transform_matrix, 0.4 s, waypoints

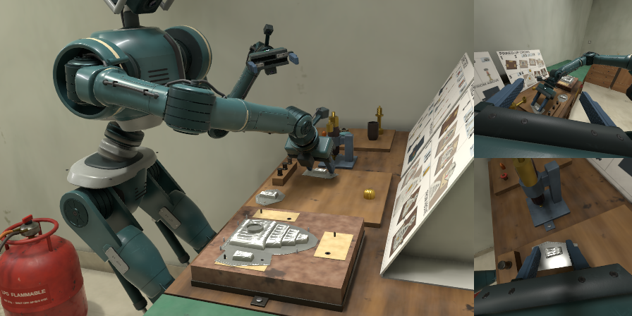R 497 79 31, 12 66 -74, 98 -18 -1, 50. L 338 229 278, 49 -87 -7, -87 -48 -12, 110. Base. Camera 757 -1074 448, -38 87 -31, 93 37 -7
right matrix: 0.139 0.983 0.118 0.497 0.727 -0.182 0.662 0.079 0.672 -0.006 -0.740 0.031; gripper: 0.050
left matrix: -0.071 -0.868 0.492 0.338 -0.120 -0.482 -0.868 0.229 0.990 -0.120 -0.070 0.278; gripper: 0.110
base: 0.000 0.000 0.000

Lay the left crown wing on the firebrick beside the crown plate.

right matrix: 0.138 0.983 0.119 0.497 0.727 -0.182 0.662 0.079 0.673 -0.005 -0.740 0.030; gripper: 0.010
